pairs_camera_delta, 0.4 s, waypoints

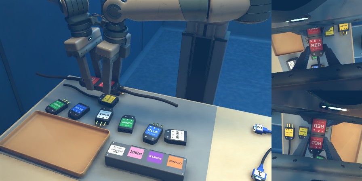R -137 -29 827, 14 85 51, -41 52 -75, 50. L -80 -17 805, -13 79 61, 41 -52 75, 49. Base. Camera 588, 0 -82 -57

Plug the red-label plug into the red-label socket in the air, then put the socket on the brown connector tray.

R: position x=+9 y=+0 z=-3 rotation rx=+0.0 ry=-0.2 rz=+0.4 grip=-10 | L: position x=+15 y=+1 z=-6 rotation rx=-0.5 ry=+0.0 rz=-0.1 grip=-10 | base forward=+0 left=+0 turn_left=+0.0
